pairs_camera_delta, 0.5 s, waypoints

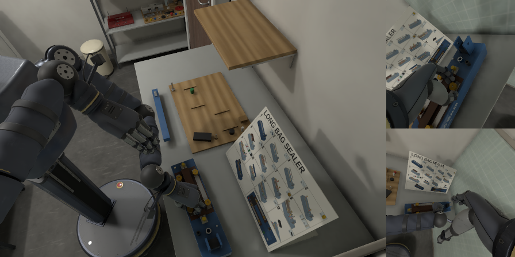R -152 23 614, 8 59 80, 95 20 -24, 96, tips 15 -12 123, 21 106 124, 4 106 125, -13 107 122, -28 104 102. L -12 287 838, 7 60 80, -98 -12 18, 29, tips 16 -25 124, 24 -69 125, 7 -69 125, -10 -40 66, -22 -39 59. Camera 931, -8 -59 -80

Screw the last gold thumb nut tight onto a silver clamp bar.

R: position x=+0 y=+0 z=+0 | L: position x=+0 y=+1 z=-1 rotation rx=-0.9 ry=-9.5 rz=-13.4 thumb thumb_x=+0 thumb_y=+0 thumb_z=+0 index index_x=+0 index_y=+0 index_z=+0 middle middle_x=+0 middle_y=+0 middle_z=+0 ring ring_x=+0 ring_y=+0 ring_z=+0 little little_x=+0 little_y=+0 little_z=+0
